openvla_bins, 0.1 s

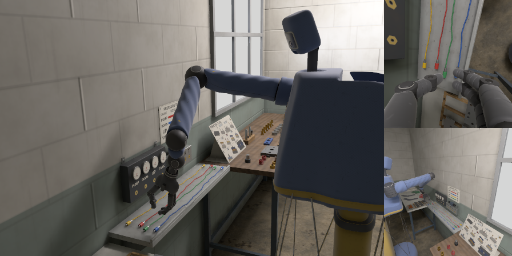R -155 365 1590, -33 86 39, 87 43 -22, 20, tips 0 -22 176, 15 20 178, -15 21 178. Base. Camera 841, -4 -97 -24

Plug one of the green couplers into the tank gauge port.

121 133 137 121 133 111 34 128 128 128 128 128 128 128 128 128 128 128 128
